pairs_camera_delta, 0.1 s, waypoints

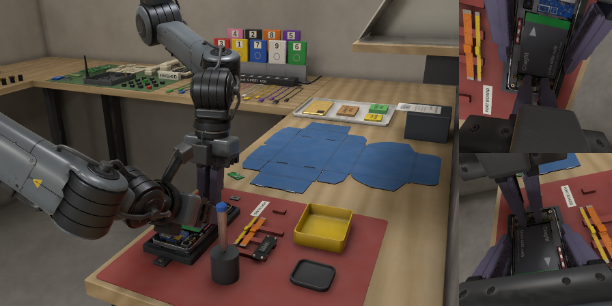R -55 108 797, 38 22 90, 90 15 -42, 76. L -38 86 836, -4 97 25, -90 -15 42, 14. Base. Camera 426, -2 -93 -37

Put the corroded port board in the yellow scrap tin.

R: position x=+0 y=+11 z=+5 rotation rx=-1.2 ry=-0.4 rz=+1.0 grip=-10 | L: position x=+1 y=+4 z=+2 rotation rx=-0.1 ry=+0.5 rz=+0.1 grip=-1 | base forward=+0 left=+1 turn_left=+0.0
